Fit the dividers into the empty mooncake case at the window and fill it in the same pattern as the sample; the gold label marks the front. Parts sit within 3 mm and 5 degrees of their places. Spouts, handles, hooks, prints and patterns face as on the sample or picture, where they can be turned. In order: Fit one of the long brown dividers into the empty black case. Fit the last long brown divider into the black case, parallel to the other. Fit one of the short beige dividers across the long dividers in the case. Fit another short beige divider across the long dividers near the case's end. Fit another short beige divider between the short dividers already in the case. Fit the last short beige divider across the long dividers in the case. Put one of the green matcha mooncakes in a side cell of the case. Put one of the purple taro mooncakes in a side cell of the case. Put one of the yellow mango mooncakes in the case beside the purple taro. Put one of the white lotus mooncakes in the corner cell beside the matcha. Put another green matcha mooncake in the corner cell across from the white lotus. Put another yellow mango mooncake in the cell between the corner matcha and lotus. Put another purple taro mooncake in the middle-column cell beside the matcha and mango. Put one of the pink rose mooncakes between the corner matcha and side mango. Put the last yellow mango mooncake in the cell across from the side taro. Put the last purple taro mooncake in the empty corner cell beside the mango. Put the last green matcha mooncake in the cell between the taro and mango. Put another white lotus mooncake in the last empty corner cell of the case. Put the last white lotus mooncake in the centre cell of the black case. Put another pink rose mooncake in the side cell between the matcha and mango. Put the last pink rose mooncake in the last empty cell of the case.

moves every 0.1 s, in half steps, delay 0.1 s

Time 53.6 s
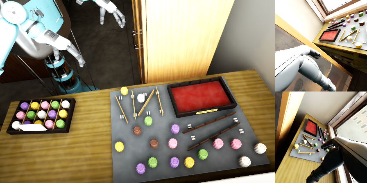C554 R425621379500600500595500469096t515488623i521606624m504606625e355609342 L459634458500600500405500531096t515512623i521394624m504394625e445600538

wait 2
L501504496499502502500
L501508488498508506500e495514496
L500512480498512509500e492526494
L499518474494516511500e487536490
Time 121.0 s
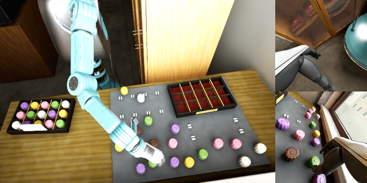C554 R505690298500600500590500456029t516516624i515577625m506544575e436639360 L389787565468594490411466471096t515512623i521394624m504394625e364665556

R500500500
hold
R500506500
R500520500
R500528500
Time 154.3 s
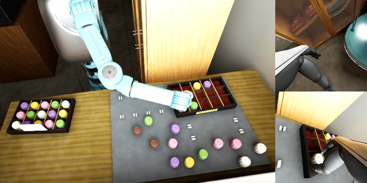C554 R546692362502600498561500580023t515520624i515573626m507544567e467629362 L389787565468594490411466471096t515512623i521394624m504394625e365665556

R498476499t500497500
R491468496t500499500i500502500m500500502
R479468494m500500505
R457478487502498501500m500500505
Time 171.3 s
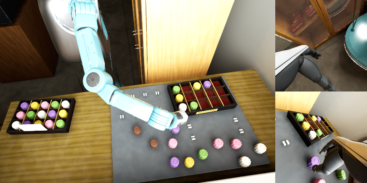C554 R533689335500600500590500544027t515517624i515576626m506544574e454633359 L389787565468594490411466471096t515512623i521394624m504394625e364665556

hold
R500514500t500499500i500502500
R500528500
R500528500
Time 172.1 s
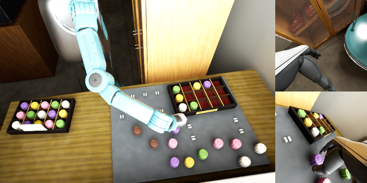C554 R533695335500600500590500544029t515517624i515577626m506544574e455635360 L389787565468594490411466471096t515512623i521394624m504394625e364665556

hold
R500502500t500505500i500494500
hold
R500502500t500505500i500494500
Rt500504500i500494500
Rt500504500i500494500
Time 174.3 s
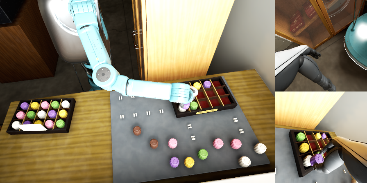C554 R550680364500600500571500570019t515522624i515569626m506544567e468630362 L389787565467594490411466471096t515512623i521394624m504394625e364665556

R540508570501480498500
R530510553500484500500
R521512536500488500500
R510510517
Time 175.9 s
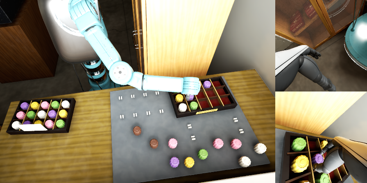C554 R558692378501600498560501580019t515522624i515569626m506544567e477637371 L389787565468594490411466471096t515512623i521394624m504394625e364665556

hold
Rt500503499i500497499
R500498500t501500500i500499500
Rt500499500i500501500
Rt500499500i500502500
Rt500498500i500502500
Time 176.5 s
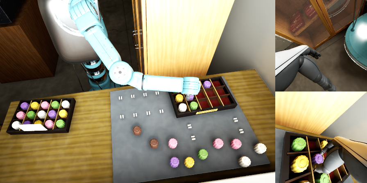C554 R557692378501600498560501580021t515521625i515570626m506544567e476637371 L389787565468594490411466471096t515512623i521394624m504394625e364665556

R500496500t500497500i500503500
R500486500t500496500i500505500m500500503
R498476499500502500500t500498500m500500505
R496470492500504500500i500502500m500500505
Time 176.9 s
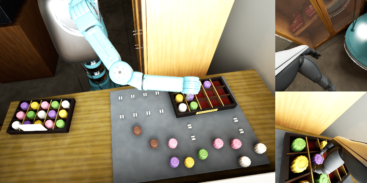C554 R558691378501600498560501580026t515518625i515574626m506544568e476636371 L389787565468594490411466471096t515512623i521394624m504394625e364665556

R490470480500508500500
R478478453500520500500m500500502
R467488427500530500500
R460496414502534501500m500500501
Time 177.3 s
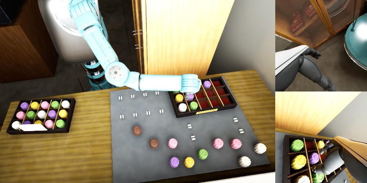C554 R554685371501600498568501573028t515517624i515576626m506543573e469632364 L389787565468594489411466471096t515512623i521394624m504394625e364665556

R458500410502536501500
R456500409500536500500t500501500
R456500409500538500500
R456500409500538500500
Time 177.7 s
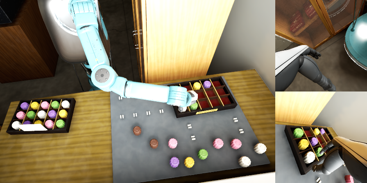C554 R545684352500600499585501552027t515517624i515576626m506543574e458630359 L389787565468594490411466471096t515512623i521394624m504394625e364665556

R457502407500538500500
R456502409500536500500
R458504410500536500500
R460510417500534500500
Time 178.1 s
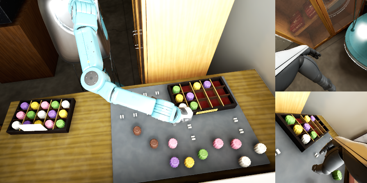C554 R536684333500600500596500527027t515518624i515576626m506543574e451631357 L389787565468594490411466471096t515512623i521394624m504394625e364665556

R464516428500530500500
R475522446499524502500
R485524466499518502500
R494516485
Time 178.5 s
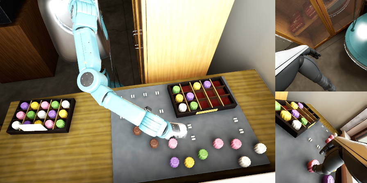C554 R529688319500600500600500507027t515518624i515576626m506543574e450632357 L389787565468594490411466471096t515512623i521394624m504394625e364665556

hold
R500500500500500500500
hold
R500502500t500498500i500501500
R500514500500502500500
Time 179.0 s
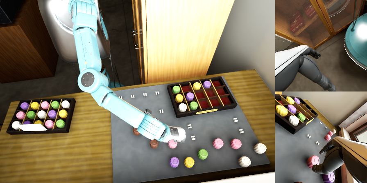C554 R529690318500600500600500504027t515518624i515576626m506543574e450632357 L389787565468594490411466471096t515512623i521394624m504394625e364665556

R500526500
R500526500
R500518500
R502508501
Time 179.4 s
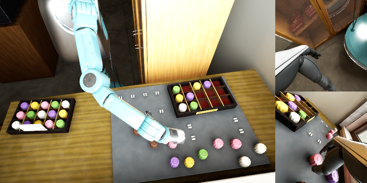C554 R529694318500600500600500503029t515516624i515577626m506543574e451634359 L389787565468594490411466471096t515512623i521394624m504394625e364665556

R500504500
hold
hold
Rt500503500i500496500
R500502500t500506500i500494500
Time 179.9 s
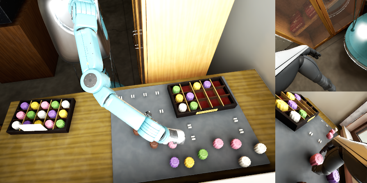C554 R528695318500600500600500503029t515516624i515577626m506543574e451634359 L389787565468594490411466471096t515512623i521394624m504394625e364665556

Ri500494500
Rt500505500i500494500
Rt500504500i500494500
Rt500502499i500496499
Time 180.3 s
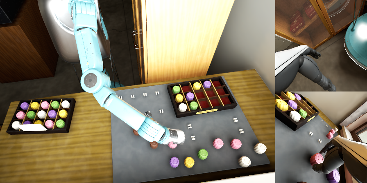C554 R528695318500600500600500503021t515521625i515571626m506543574e451634359 L389787565468594490411466471096t515512623i521394624m504394625e364665556

Rt500505499i500494498m500500497
hold
R500494500t501507499i501494499m500500497
R500484500m500500497
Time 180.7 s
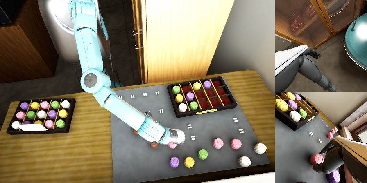C554 R528695318500600500600500503020t515521624i515569625m506544571e451634359 L389787565468594490411466471096t515512623i521394624m504394625e364665556

R500466500e486480489
R501450506500498500500t500506499m500500497
R511440531500486500500
R523444560500474500500
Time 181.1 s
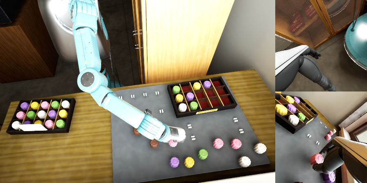C554 R529689318500600500600500504020t515522624i515569625m507544568e449631357 L389787565468594490411466471096t515512623i521394624m504394625e364665556

R530460583500468500500
R533480595500466500500
R537494601500466500500
R538498602503466500500
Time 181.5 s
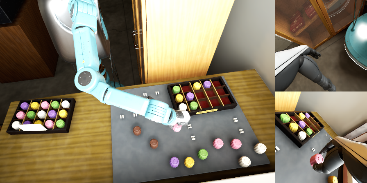C554 R534680334500600499597500525019t515522624i515569625m507544567e448629356 L389787565468594490411466471096t515512623i521394624m504394625e364665556

R537500603503466500500e527490501
R536500602500466500500
R537498601500466500500
R537498601503466500500
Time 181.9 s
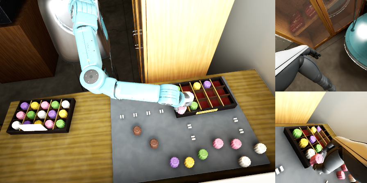C554 R542680356500600499587501549019t515522624i515569625m507544567e453628356 L389787565467594490411466471096t515512623i521394624m504394625e364665556

R537500601503468500500
R535502599501468498500
R534504594501468498500
R530508583500472500500
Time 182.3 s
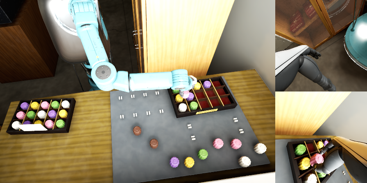C554 R550680378500600500573500568019t515522624i515569625m507544567e464626359 L389787565467594490411466471096t515512623i521394624m504394625e364665556

R524512564500478500500
R517514543501484498500
R509508522
R502502507
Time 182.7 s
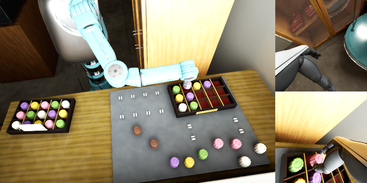C554 R556683392500600500560500580019t515522624i515569625m507544567e473632366 L389787565467594490411466471096t515512623i521394624m504394625e364665556

hold
hold
R498516499500498497500
R496532499499498494500
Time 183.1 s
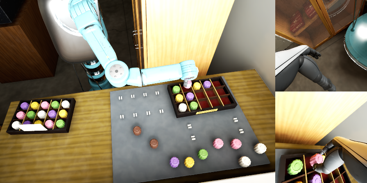C554 R556683393501600500559500580019t515522624i515569625m507544567e473632366 L389787565468594490411466471096t515512623i521394624m504394625e364665556

R496538499
R498534499500500497500
R502526501
R500518500
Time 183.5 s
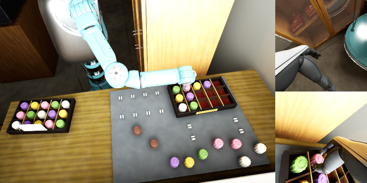C554 R555691393503600500559498581019t515522624i515569625m507544567e472636367 L389787565468594490411466471096t515512623i521394624m504394625e364665556

R500508500
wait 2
Rt500503500i500497500
R500498500t500499500i500499500
Ri500501500
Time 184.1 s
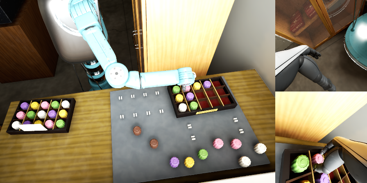C554 R555692393503600500559498581020t515521624i515569626m507544567e472636368 L389787565468594490411466471096t515512623i521394624m504394625e364665556

Rt500499500i500502500
Rt500498500i500503500
R500498500t500497500i500503500
R500488500t500496500i500503500
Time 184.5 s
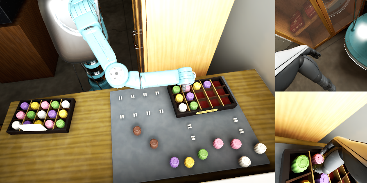C554 R555692393503600500559498581023t515520624i515572626m507544567e472636368 L389787565468594490411466471096t515512623i521394624m504394625e364665556

R500474500t500495500
R500466500t500499500i500503500m500500502
R500462500t500501500m500500504
R493452502m500500505
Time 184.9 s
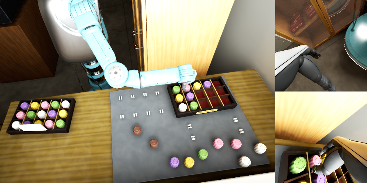C554 R555687393503600499559498581028t515516624i515575626m507544568e472634366 L389787565468594490411466471096t515512623i521394624m504394625e364665556

R486448505m500500504
R478464506m500500503
R477486507
R484496505
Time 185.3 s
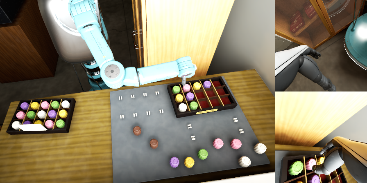C554 R552678394503600499559499581027t515517624i515576626m506543573e468628362 L389787565468594490411466471096t515512623i521394624m504394625e364665556

R493500502
hold
hold
hold
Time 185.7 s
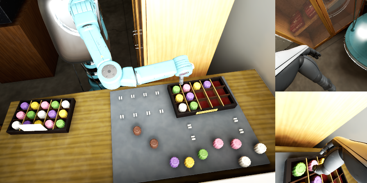C554 R550678394503600500559498581027t515517624i515576626m506543574e467628361 L389787565468594490411466471096t515512623i521394624m504394625e364665556

hold
R501500498
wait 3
B502496503
B506484511
